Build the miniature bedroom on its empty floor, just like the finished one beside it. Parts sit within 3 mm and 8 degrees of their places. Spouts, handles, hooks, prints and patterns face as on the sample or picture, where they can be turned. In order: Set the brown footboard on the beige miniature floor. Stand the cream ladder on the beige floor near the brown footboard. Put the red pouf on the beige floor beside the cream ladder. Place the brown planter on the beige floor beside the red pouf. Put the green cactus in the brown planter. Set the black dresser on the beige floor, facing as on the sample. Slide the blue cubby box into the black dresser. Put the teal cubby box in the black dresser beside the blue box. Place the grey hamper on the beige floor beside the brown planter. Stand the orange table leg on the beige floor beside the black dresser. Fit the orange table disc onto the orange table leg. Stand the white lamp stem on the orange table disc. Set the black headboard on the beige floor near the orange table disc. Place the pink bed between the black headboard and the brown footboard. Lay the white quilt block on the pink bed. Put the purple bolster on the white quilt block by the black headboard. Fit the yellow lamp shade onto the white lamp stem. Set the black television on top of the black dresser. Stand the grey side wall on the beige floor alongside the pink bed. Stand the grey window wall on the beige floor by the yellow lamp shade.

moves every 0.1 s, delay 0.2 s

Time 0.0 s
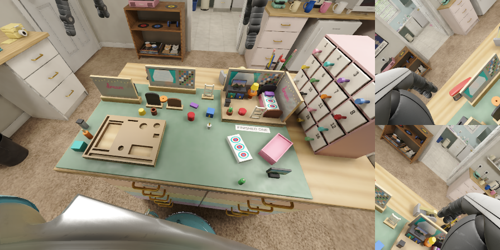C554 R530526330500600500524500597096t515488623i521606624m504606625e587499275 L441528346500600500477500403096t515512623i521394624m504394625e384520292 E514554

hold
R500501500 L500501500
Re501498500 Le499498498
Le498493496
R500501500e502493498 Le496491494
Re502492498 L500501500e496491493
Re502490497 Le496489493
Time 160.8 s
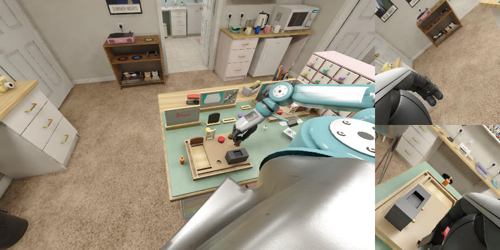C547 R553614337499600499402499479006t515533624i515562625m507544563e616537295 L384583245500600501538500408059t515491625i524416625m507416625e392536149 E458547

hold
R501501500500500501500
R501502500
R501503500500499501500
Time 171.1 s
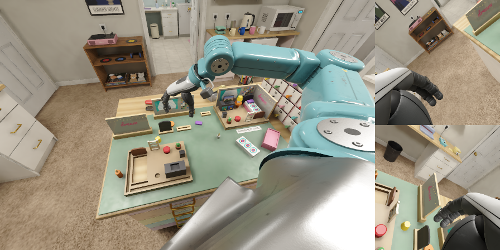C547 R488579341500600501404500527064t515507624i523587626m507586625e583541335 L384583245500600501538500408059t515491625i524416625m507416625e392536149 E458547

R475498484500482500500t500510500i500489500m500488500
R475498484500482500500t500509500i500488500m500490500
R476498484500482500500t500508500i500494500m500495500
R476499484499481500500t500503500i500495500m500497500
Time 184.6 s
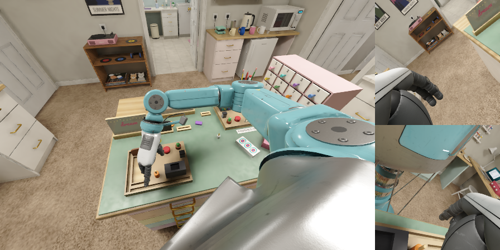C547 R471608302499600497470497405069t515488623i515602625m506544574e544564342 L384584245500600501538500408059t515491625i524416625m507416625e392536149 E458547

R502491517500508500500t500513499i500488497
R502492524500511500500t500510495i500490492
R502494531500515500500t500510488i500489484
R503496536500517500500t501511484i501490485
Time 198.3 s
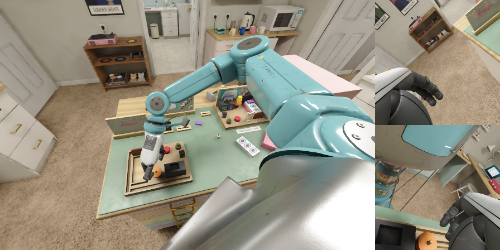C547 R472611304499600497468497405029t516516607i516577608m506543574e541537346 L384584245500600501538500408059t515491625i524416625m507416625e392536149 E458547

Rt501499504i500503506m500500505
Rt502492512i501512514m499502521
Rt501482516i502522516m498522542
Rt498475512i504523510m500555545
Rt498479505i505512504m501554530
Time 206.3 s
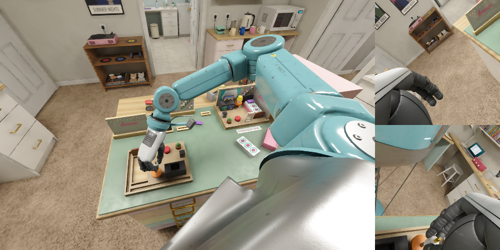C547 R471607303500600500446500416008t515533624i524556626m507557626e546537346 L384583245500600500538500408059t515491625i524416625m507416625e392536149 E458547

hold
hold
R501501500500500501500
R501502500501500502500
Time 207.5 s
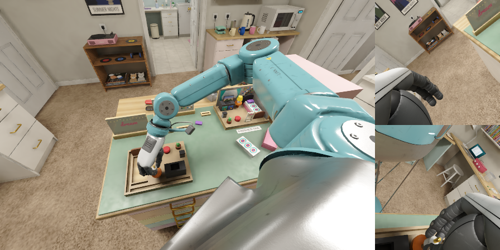C547 R471609302497600501447499415008t515533624i524555625m507557626e547539346 L384583245500600501538500408059t515491625i524416625m507416625e392536149 E458547

R500503500
R500503500
hold
hold
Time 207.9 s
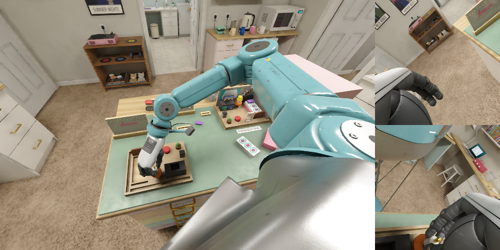C547 R471610302497600501447500415008t515533624i524555625m507557626e546539346 L384583245500600501538500408059t515491625i524416625m507416625e392536149 E458547

hold
R500503500
R500506500
R500506500
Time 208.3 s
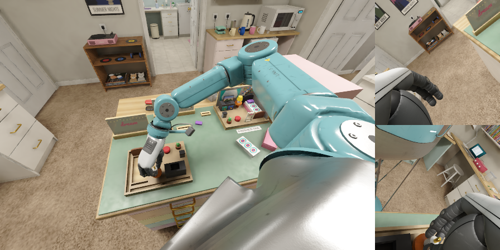C547 R471611302497600501447500415008t515533624i524555625m507557625e546540346 L384583245500600501538500408059t515491625i524416625m507416625e392536149 E458547

R500505501t501507498m499496499
R500502500t501508497
R500500500t501509497i499497499m499496498
hold
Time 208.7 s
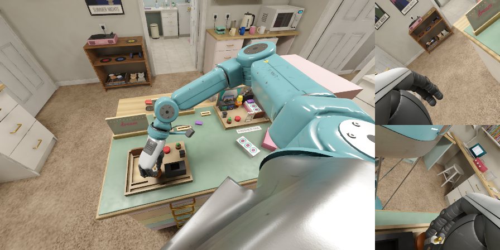C547 R471612302497600501447500415007t516534624i524555625m506556626e546541346 L384583245500600501538500408059t515491625i524416625m507416625e392536149 E458547

Rm500496498
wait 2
Rt500504499i499498499m500498499
Rt499500500i500499500m499500500
Rt500499500i500501500m500501500
Rt500498500i500502500m500502500
Rt500498500i500503500m500502500
Rt500497500i500503500m500503500
Rt500493500i500510500m500509500
Rt500495500
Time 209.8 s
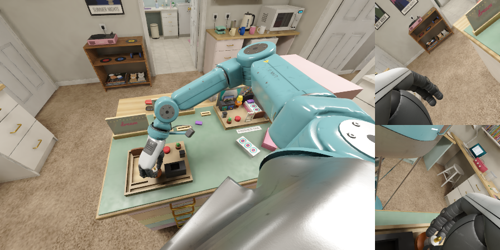C547 R471612302497600501447500415013t515531624i524558625m506559626e546540346 L384583245500600501538500408059t515491625i524416625m507416625e392536149 E458547

Rt500497500
hold
R500496500m501501500e499494500
R500490500
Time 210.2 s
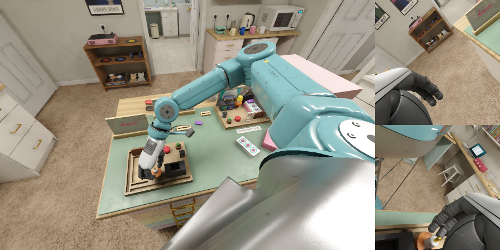C547 R471612302497600501447500415026t515526624i524567625m506567626e546540346 L384583245500600501538500408059t515491625i524416625m507416625e392536149 E458547

R500483501
R500476503501499500500
R501476513501495501500
R501482527502489502500
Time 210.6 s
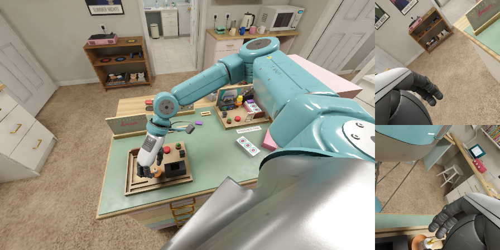C547 R471606303497600502447500415026t515526624i524567625m507568626e547537346 L384583245500600501538500408059t515491625i524416625m507416625e392536149 E458547

R502489539502485504500
R502494545502483505500
R502497548502481505500e498503500
R502499548502481505500e490502501
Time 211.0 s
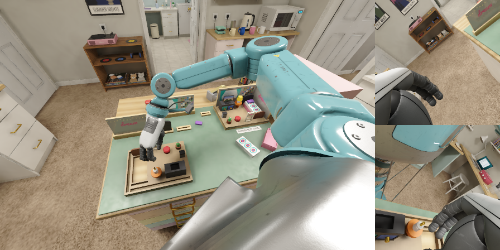C547 R471600318491600503465500406026t515526624i524567625m507568626e550537346 L384583245500600501538500408059t515491625i524416625m507416625e392536149 E458547

R502500548502481505500
R502501549502481505500
R501501548501481505500
R501503545501482505500
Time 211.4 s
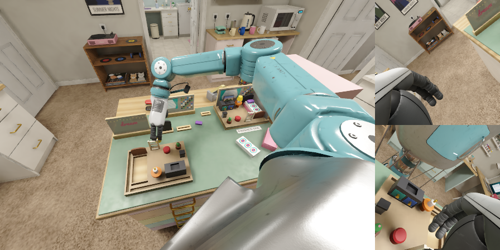C547 R472599339482598501493500400026t515526624i524567625m507568626e545539346 L384583245500600501538500408059t515491625i524416625m507416625e392536149 E458547

R501505540501485504500
R501506535501487503500
R501508526501490503500
R500511516501494502500
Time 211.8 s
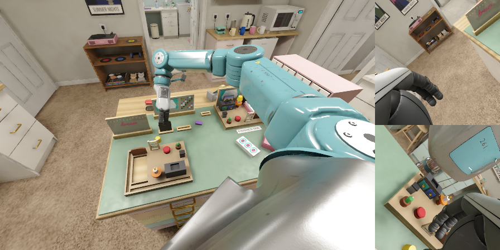C547 R472601356476597495516499401026t515526624i524567625m507568626e534542346 L384583245500600501538500408059t515491625i524416625m507416625e392536149 E458547

R500510508501497500500
R500505504
R500502501
R500501500501500500500
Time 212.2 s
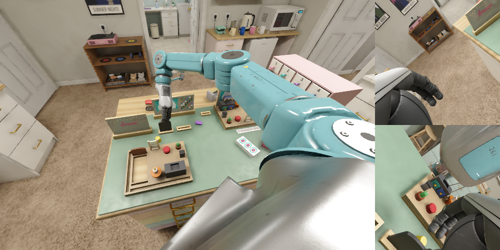C547 R472604360475597494522500402026t515526624i524567625m507568626e529544345 L384583245500600501538500408059t515491625i524416625m507416625e392536149 E458547

hold
hold
R500506500t500504500i500495500m500495500e499500499
R500513500499500500500e496503498
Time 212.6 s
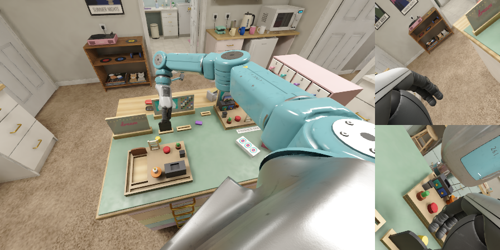C547 R472605360475597495522501402026t515526624i524567625m507568626e530545345 L384583245500600501538500408059t515491625i524416625m507416625e392536149 E458547

R501518500t500504500
R500521499i499499500
R500519500t500505499i499497499m499497499
R500517500t500499500i500499500m500499500
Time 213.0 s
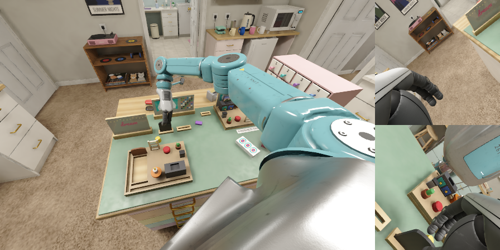C547 R472613360475597494522499402017t515530624i524563625m507563625e528547344 L384583245500600501538500408059t515491625i524416625m507416625e392536149 E458547

R500513500t500503499i500498499m500498499
R500510500t500499500i500501500m500501500
R500505500
Rt500499501
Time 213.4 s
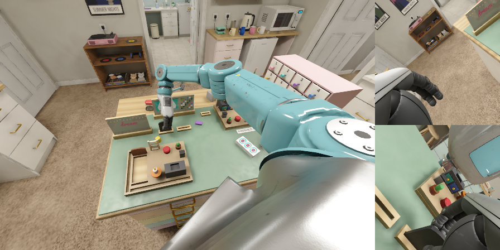C547 R473618360475597494522500402014t516532624i524561625m506561625e526551343 L384583245500600501538500408059t515491625i524416625m507416625e392536149 E458547

hold
hold
Rt500504500i500497500m500496500
Rt500505500
Rt500505500i500497500m500495500
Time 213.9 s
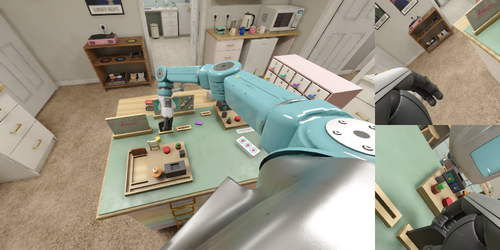C547 R473618360475597494522500402015t515532624i524561625m506562625e526551343 L384583245500600501538500408059t515491625i524416625m507416625e392536149 E458547

Rt500504500i500496500m500495500
Rt500504500m500495500
Rt500504500i500496500m500495500
Rt499500500i500496500m500501500
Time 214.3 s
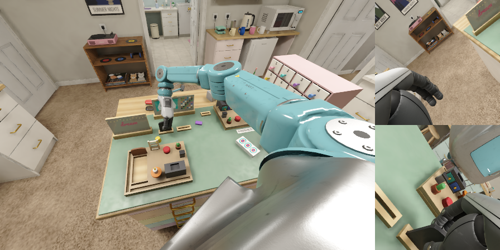C547 R473618360475597494522500402005t516537625i524557625m506556625e526551343 L384583245500600501538500408059t515491625i524416625m507416625e392536149 E458547

Ri500496500m500501499
Rt500504499i500500499m500497499
Rt501511497i499499499m500494498
Rt501515495i499497498m500493497
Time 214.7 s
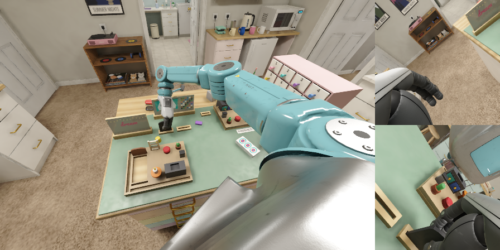C547 R473618360475597494522500402003t515537625i524555625m506555625e526551343 L384583245500600501538500408059t515491625i524416625m507416625e392536149 E458547

Rt501515495i499494498m499493497
R500497500
R500492500
R500485500
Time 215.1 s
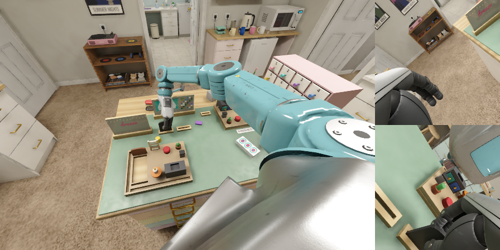C547 R473617360475597494522500402001t515538624i524555625m506555625e526551343 L384583245500600501538500408059t515491625i524416625m507416625e392536149 E458547

R500478499
R498471495
R497466489e512480504
R495465479e515479504
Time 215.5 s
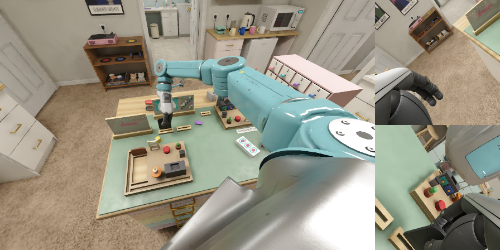C547 R472607359475597494522500402001t515538624i524555625m506554625e529547344 L384583245500600501538500408059t515491625i524416625m507416625e392536149 E458547

R492468467e517482503
R489475458e514487502
R488482453e510491501
R487489450e505494500
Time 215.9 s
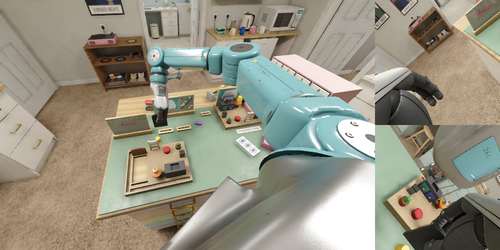C547 R469595346475597495522500402001t515538624i524555625m506554625e536539346 L384584245501600501538500408059t515491625i524416625m507416625e392536149 E458547

R487495449e500497500
R487499449e495499500
R487503449e491500499
R487506450e486502498
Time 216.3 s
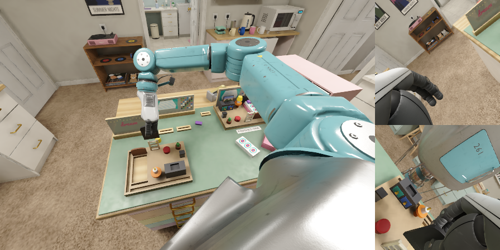C547 R464592325475597495522500402001t515538624i524555625m506554625e536537346 L384583245500600501538500408059t515491625i524416625m507416625e392536149 E458547

R488511450499499501500m500492496e484503498
R489517455
R490522463
R493526473
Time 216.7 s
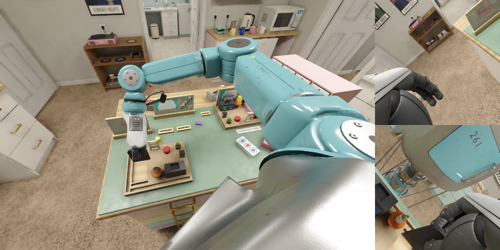C547 R459597304475597494522500403001t515538624i524555625m507554625e529538345 L384583245500600501538500408059t515491625i524416625m507416625e392536149 E458547

R496527484
R498523493
R499518498
R500511499
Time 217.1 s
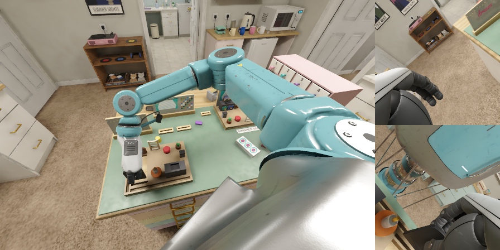C547 R457607296475597494522500403001t516538625i524555625m507554625e525544344 L384583245500600501538500408059t515491625i524416625m507416625e392536149 E458547

hold
R500501500
hold
hold
